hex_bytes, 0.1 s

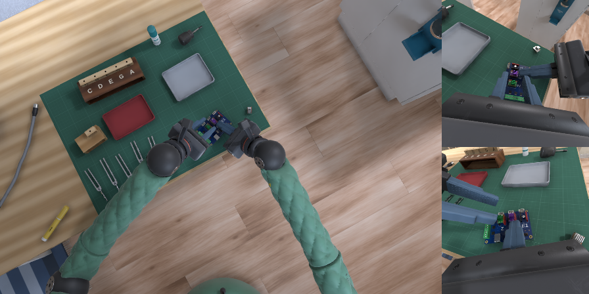R -4 1074 199, -65 56 52, 63 0 78, 0. L -48 1037 190, 51 66 55, 74 0 -68, 31. Camera 1091, -1 99 12, 100 1 0

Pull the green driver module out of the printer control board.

7ED7FF814800800800FFF7C97FC83E800800800B7B
